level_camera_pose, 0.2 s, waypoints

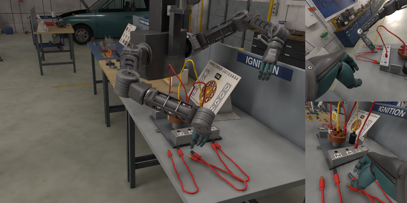R 198 622 989, -24 96 15, 56 1 83, 26, tips 15 26 124, 21 67 125, 4 67 125, -12 68 121. L 536 370 1214, -12 99 6, 41 -1 91, 28, tips 15 -25 124, 21 -69 125, 4 -68 125, -13 -68 122. Base. Camera 1500, 1 39 92, 100 -2 0
R549655497476596515556501583026t500500500i500500500m500500500r500500500 L634593553488599506541499591028t500500500i500500500m500500500r500500500 B500500500

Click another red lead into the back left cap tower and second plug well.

R551661491476596515555501583026t501500500 L634596553m500499500
